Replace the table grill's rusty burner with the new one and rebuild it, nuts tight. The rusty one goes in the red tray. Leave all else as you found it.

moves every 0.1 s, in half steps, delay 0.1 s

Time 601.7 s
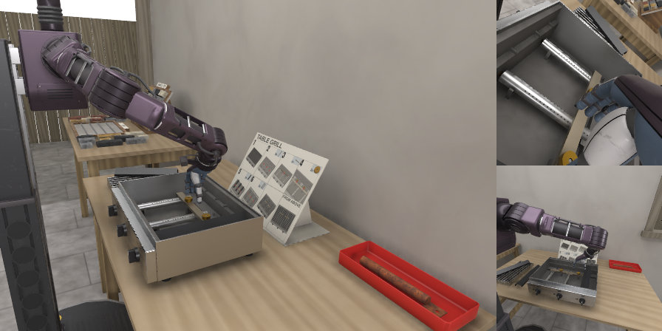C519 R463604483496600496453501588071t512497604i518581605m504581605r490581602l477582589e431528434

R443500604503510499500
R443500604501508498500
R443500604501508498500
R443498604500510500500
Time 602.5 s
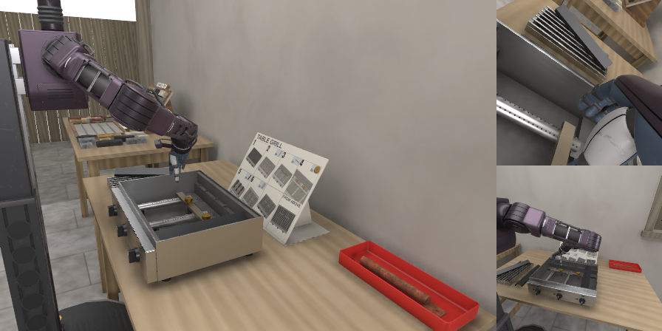C519 R440604524497600498465501594071t512497604i518581605m504581605r490581602l477582589e437537444

R443500604501510498500
R445500600501510498500
R443498599501510498500
R443498599501510498500
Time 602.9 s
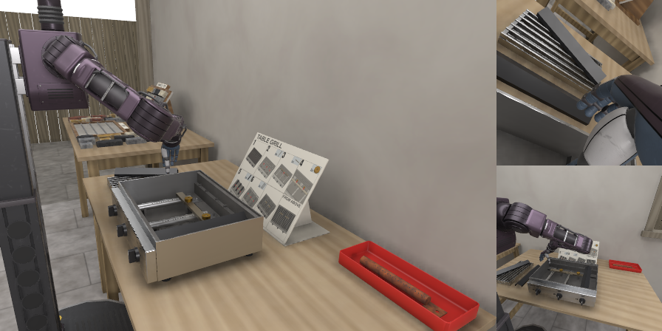C519 R429605545498600498471501596071t512497604i518581605m504581605r490581602l477582589e442547460

R443498604501510498500
R444500602500508500500
R442500601501508498500
R443500599501508498500
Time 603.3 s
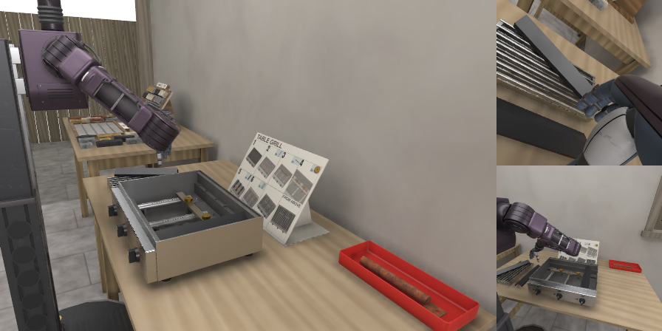C519 R417604566498600498477501597071t512497604i518581605m504581605r490581602l477582589e441559480

R442498601501510498500
R444498602501510498500
R442498601501508498500
R443500599501508498500
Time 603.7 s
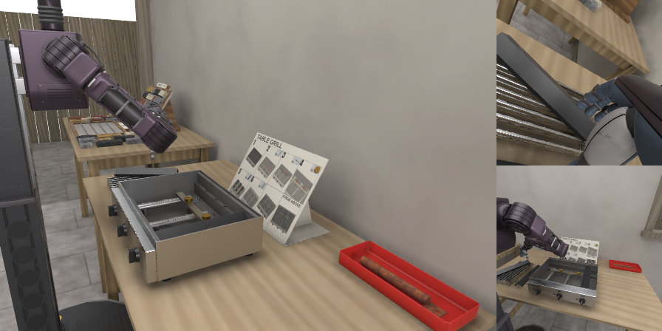C519 R406604587499600498484501599071t512497604i518581605m504581605r490581602l477582589e434565502

R443500599502508497500e451502599
R447512594502508497500e449496591
R453530584501508498500e457484581
R468536560e473480559
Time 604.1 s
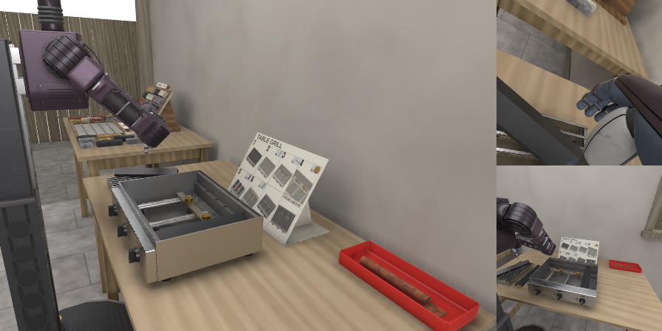C519 R395605607500600499490501599071t512497604i518581605m504581605r490582602l477582589e424566523

R484522530503502499500e489486529
hold
hold
hold
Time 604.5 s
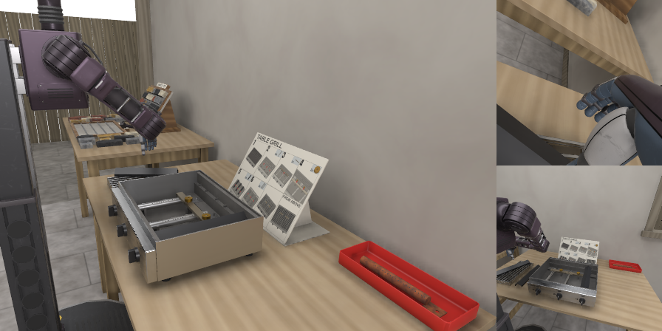C519 R390610615500600499492501600071t512497604i518581605m504581605r490582602l477582589e420563531

hold
R500500500
hold
R501502498
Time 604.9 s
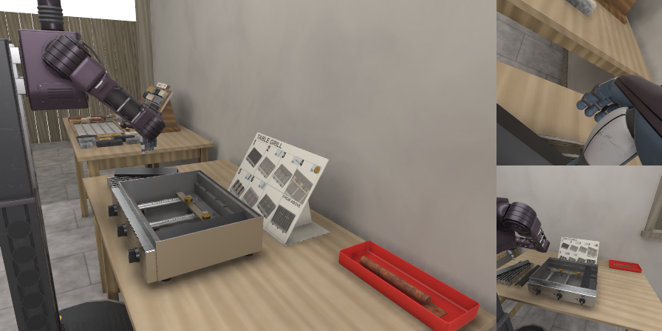C519 R391610615500600500492500600071t512497604i518581605m504581605r490582602l477582589e420564530

hold
hold
hold
R499540497500502500500
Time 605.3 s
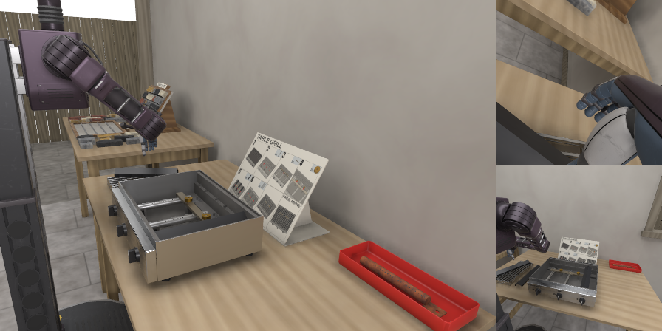C519 R391610615500600500492500600071t512497604i518581605m504581605r490582602l477582589e420564530

R501580494
R500596493
R500586496
R499570497
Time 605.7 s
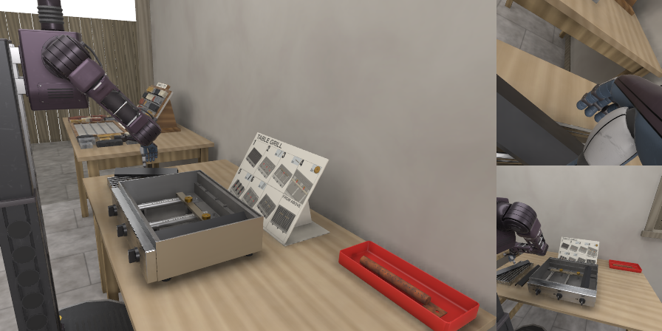C519 R391625614500600499493501600071t512497604i518581605m504581605r490581602l477582589e416568529

R499554497
R498532499
hold
R500500500500502500500
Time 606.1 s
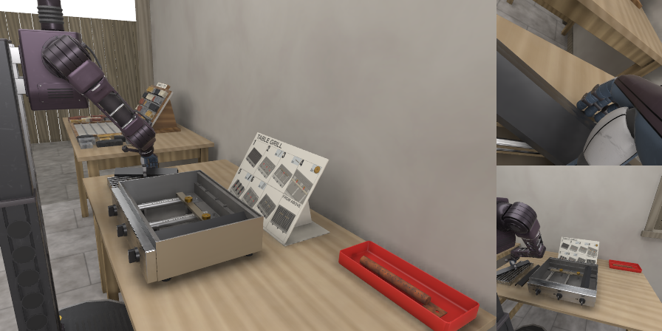C519 R391635613500600500493500600071t512497604i518581605m504581605r490581602l477582589e411570529

Rt500505500i500495500m500495500r499496500l500491503
Rl500488503
Rt500505500r500496500l500489502
Rt500505500i500496500m500495500r500496500l500494500
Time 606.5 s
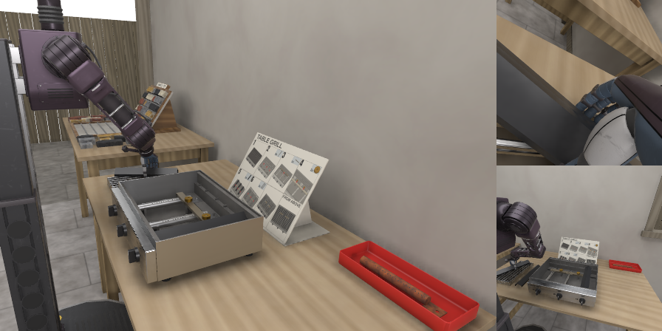C519 R391635613500600499494501600062t513502605i518577605m504577605r489578602l477572592e411571529

Rt500505500i500495500m500495500r500496500l500495500
Rt500505500m500495500r500496500l500495500
Rt500504500i500501500m499500500r500495500l500494500
Rt500508500i500496500m500498499r500494500l500504500
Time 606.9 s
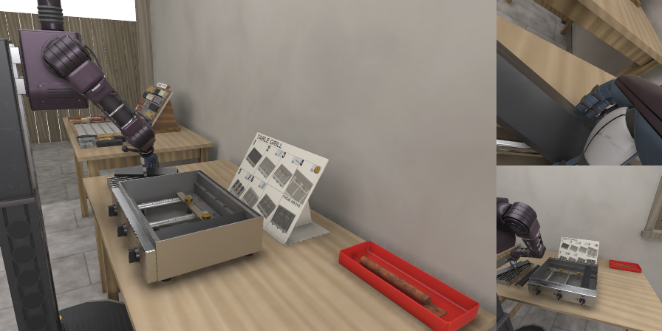C519 R391635613500600499494501600056t513505605i518574605m504573606r489573602l477564592e411571529

Rt501518499i500491500m500496499r500498500l500506500
Rt502526496i500487499m500493499r500497500
hold
Rt501525496i500487499m500491499l500499500
Ri499486499
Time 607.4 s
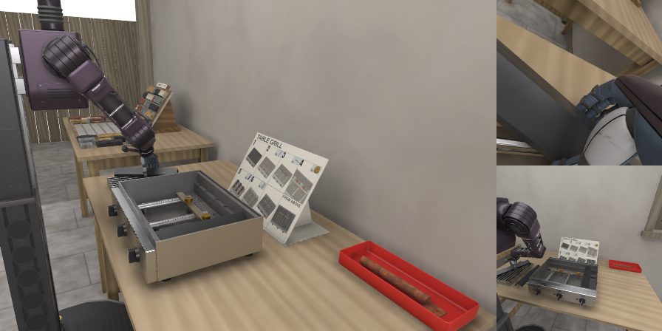C519 R391635613500600499493501600053t513508605i518573605m503573605r489573602l477570592e411571529

hold
Rl500499500
hold
R500496500
R500488500
R499478502
R497472501
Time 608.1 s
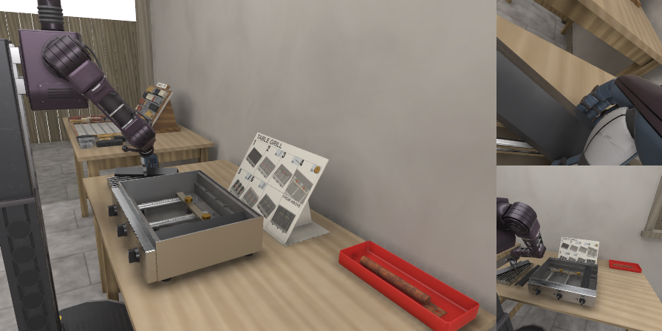C519 R391634613500600499494501600052t513508605i517573605m503573605r489573602l477568592e412571529

R498474499
R498484499
hold
hold
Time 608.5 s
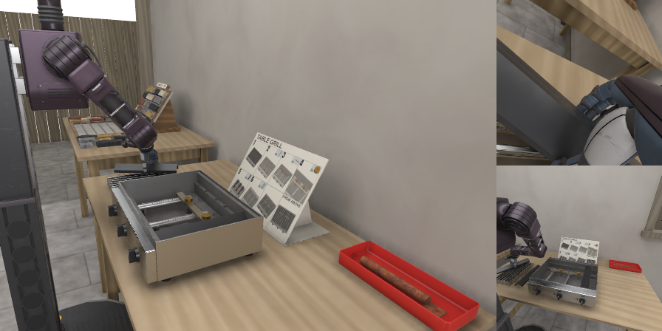C519 R391630613500600499494500600052t513508605i517573605m503573605r489573602l477568592e413570528

hold
Rt499524496i500486499l500499500
hold
R497498501
hold
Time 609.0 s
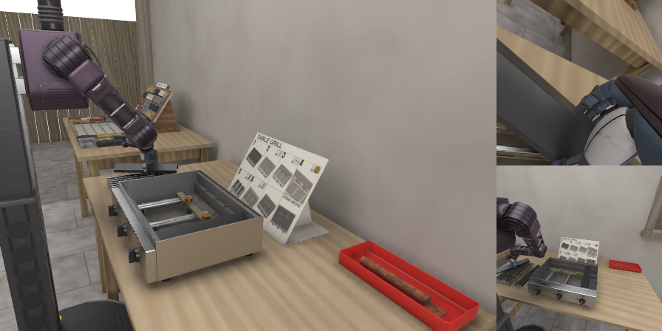C519 R391630613500600499494501600052t512508605i517573605m503573605r489573602l477568592e413570528

hold
hold
R498474499e516492501
R498448499e526486500
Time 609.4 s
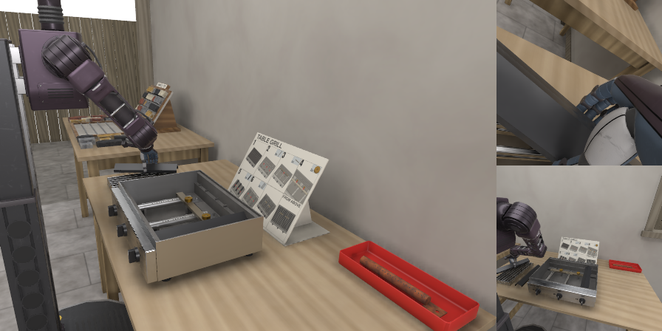C519 R391629613500600499494501600052t512508605i517573605m503573605r489573602l477568592e413570528

R500424500e531480500
R502412497e533476499
R507402485500498500500e546470493
R517410466500496500500e560464483
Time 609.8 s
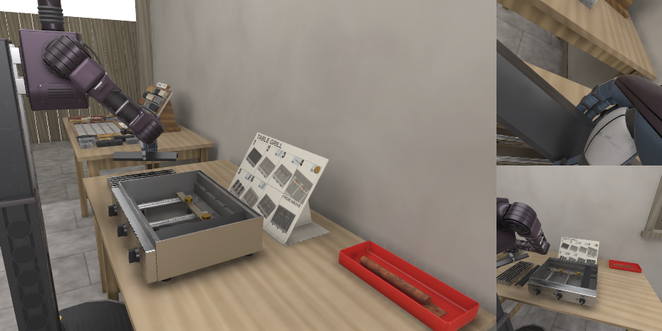C519 R391614613500600500494500600052t512508605i517573605m503573605r489573602l477568592e419566528

R533438436500492500500e567472452
R548472412498490499500e567484422
R553494399498488499500e562490404
R555498395499488502500e555486395
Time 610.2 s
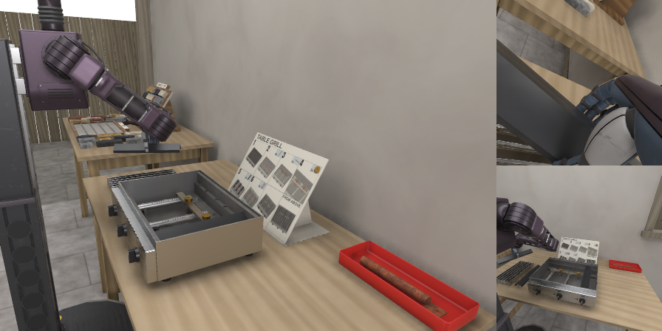C519 R399603599500600500488500599052t512508605i517573605m503573605r489573602l477568592e432561519

R554500397499488502500e550478392
R553500399500488500500
R553500399498488499500
R553498399498488499500
